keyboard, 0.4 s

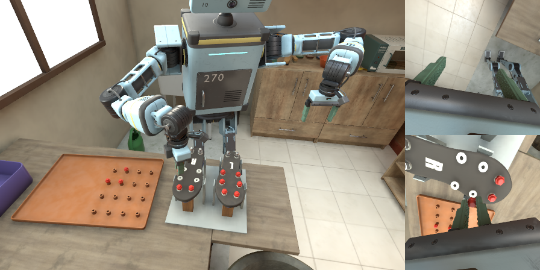R -74 578 541, -2 100 1, 40 2 -92, 16. L 489 520 779, 0 100 1, -100 0 0, 100. Base. Camera 768, 1 62 78, 100 -1 0

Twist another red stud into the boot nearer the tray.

R> d3 q1 x16
